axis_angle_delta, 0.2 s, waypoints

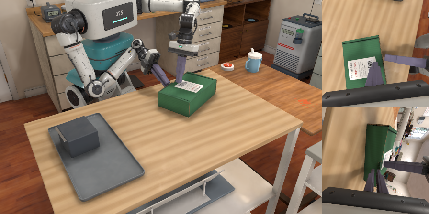R 444 -29 70, 87 -27 -42, 44 1 90, 8. L 499 -6 93, 4 -26 -96, -100 -1 -4, 0. Base. Camera 1142 -991 695, -51 67 -54, 80 60 -1

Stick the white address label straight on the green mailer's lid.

right position: -0.6 -0.5 2.2; rotation: 0.96 -0.28 -0.09 0.2; gripper: 4.8
left position: 0.6 2.3 2.7; rotation: -1.00 -0.04 0.01 4.4; gripper: 4.0
base: 0.0 0.0 0.0
